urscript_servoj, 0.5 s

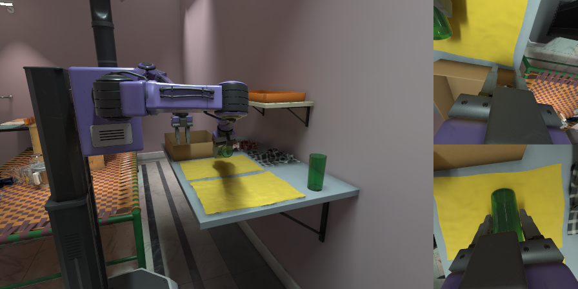R joints 89 18 75 91 -72 -58 -4, 492 80 866, 8 42 -90, 100 0 9, 60. L joints 127 57 48 141 -62 -81 6, 332 182 918, 0 0 -100, -100 5 0, 35. Torso joints 739. Base. Camera 82 -882 1191, 36 90 -26, 93 -37 -1
servoj([1.5578, 0.3150, 1.3096, 1.5884, -1.2540, -1.0085, -0.0781]) # right
rq_move(93) # right
servoj([2.2187, 0.9955, 0.8293, 2.4527, -1.0813, -1.4218, 0.0989]) # left
rq_move(160) # left
set_torso([0.739])
set_base([0.000, 0.000, 0.0000])

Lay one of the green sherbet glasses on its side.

servoj([1.4607, 0.3004, 1.2904, 1.5770, -1.3325, -0.8863, -0.0096]) # right
rq_move(109) # right
servoj([2.2173, 0.9960, 0.8281, 2.4530, -1.0846, -1.4207, 0.0989]) # left
set_base([0.000, 0.000, -0.0001])
